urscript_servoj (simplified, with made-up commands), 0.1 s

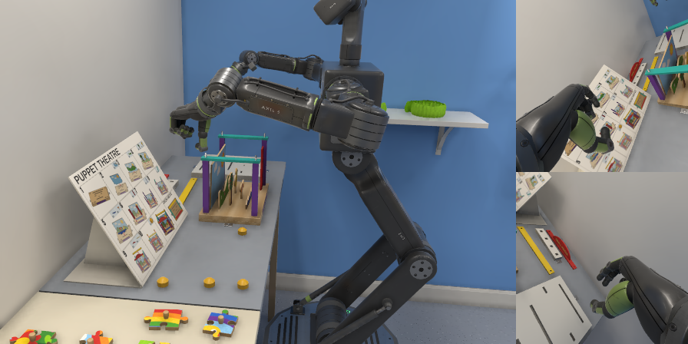R joints 90 80 -81 107 95 -51 -1, 497 -330 1065, 15 11 -98, 87 46 19, 37, tips 15 20 125, 24 74 126, 6 70 126, -10 41 66, -21 39 60. L joints 79 95 -67 103 123 -58 -38, 423 406 1101, 20 -17 -96, -73 63 -26, 26, tips 16 -18 107, 16 -76 108, 6 -43 74, -10 -40 66, -21 -39 59. Torso joints 431. Base. Camera 148 1484 1413, 9 -94 -32, -99 -11 2
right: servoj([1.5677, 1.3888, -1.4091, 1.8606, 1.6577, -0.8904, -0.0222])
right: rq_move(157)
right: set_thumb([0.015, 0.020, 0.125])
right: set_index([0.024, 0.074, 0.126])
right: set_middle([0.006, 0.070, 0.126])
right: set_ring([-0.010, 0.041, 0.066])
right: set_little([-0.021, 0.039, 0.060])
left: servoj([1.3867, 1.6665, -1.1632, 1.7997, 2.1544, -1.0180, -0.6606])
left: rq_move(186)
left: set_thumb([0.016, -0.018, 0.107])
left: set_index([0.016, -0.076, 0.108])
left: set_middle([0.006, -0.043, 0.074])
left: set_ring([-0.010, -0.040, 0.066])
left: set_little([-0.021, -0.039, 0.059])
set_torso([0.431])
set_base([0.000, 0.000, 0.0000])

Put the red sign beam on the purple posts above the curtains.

right: servoj([1.5767, 1.2412, -1.4822, 1.8740, 1.4216, -0.8727, 0.2812])
right: rq_move(183)
right: set_thumb([0.015, 0.026, 0.125])
right: set_index([0.024, 0.069, 0.126])
right: set_middle([0.006, 0.067, 0.126])
left: servoj([1.3850, 1.6674, -1.1659, 1.7998, 2.1565, -1.0146, -0.6642])
left: rq_move(184)
left: set_thumb([0.016, -0.018, 0.106])
left: set_middle([0.006, -0.044, 0.074])
left: set_ring([-0.010, -0.040, 0.065])
left: set_little([-0.021, -0.039, 0.060])
set_torso([0.432])
set_base([0.000, 0.000, -0.0001])
